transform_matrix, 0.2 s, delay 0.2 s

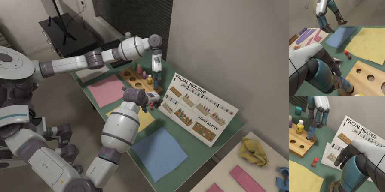R 772 -299 186, 0 0 -100, 98 20 0, 48, tips 21 24 153, 30 92 154, 6 92 155. L 923 -69 156, 0 -3 -100, 25 97 -3, 9, tips 21 -42 153, 29 -69 154, 5 -74 155. Base. Camera 506 -806 1054, 25 55 -80, 91 -42 -1
right matrix: -0.202 0.979 0.000 0.772 0.979 0.202 0.004 -0.299 0.004 0.001 -1.000 0.186; gripper: 0.048; thumb: 0.021 0.024 0.153; index: 0.030 0.092 0.154; middle: 0.006 0.092 0.155
left matrix: -0.969 0.245 0.001 0.923 0.245 0.969 -0.029 -0.069 -0.008 -0.028 -1.000 0.156; gripper: 0.009; thumb: 0.021 -0.042 0.153; index: 0.029 -0.069 0.154; middle: 0.005 -0.074 0.155
base: 0.000 0.000 0.000

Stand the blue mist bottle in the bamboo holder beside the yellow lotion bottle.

right matrix: -0.202 0.979 0.000 0.773 0.979 0.202 0.004 -0.299 0.004 0.001 -1.000 0.185
left matrix: -0.982 0.191 -0.001 0.923 0.190 0.981 -0.037 -0.066 -0.006 -0.036 -0.999 0.154; gripper: 0.000; thumb: 0.021 -0.054 0.150; index: 0.029 -0.063 0.152; middle: 0.006 -0.067 0.152
